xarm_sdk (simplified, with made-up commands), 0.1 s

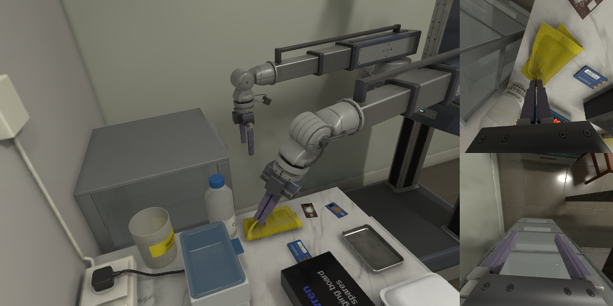R 699 -60 775, 0 0 -100, 0 100 0, 80. L 782 310 798, 41 -11 -90, -53 78 -33, 2. Camera 926 761 1267, -17 -84 -52, -96 25 -9
right.set_servo_cartesian([698.9, -59.9, 775.2, -180.0, -0.1, 180.0])
right.set_gripper_position(850)
left.set_servo_cartesian([781.6, 309.9, 797.9, -159.7, 15.4, -140.4])
left.set_gripper_position(22)

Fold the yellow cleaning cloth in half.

right.set_servo_cartesian([699.0, -59.9, 774.9, -180.0, 0.0, 180.0])
left.set_servo_cartesian([799.0, 285.7, 801.4, -157.0, 15.2, -136.7])
left.set_gripper_position(0)
